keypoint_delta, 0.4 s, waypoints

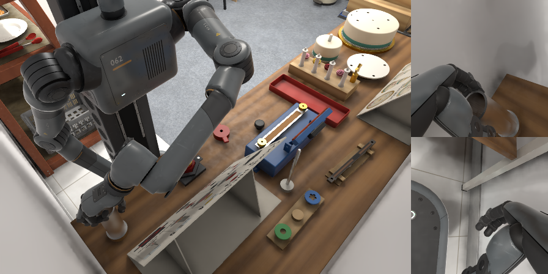R -371 1250 574, -29 88 36, 5 40 -92, 66, tips 16 5 124, 27 88 125, 6 88 125, -13 40 67. L -262 700 340, 0 100 -1, 95 0 31, 52, tips 17 -13 124, 27 -81 125, 6 -81 125, -13 -40 67. Base. Camera 1621, -2 77 64, 100 2 0

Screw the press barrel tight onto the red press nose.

R500500500500498504500501496t500500500i500500500m500500500r500500500 L500500500488500496511500504t500496500i500506500m500508500r500500500 B500500500
